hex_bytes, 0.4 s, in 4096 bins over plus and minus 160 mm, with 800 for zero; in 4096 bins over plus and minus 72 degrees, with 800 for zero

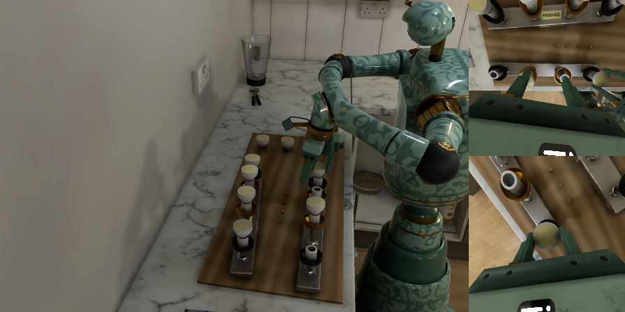R 254 771 1241, -17 95 -25, -84 0 55, 48. L 190 684 1074, -16 99 7, 39 0 92, 64. Base. Camera 1821, -1 51 86, 100 1 0

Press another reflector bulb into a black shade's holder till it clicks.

7EB80185E7FB7FC7FFA6A8008008008008008006B8800800800
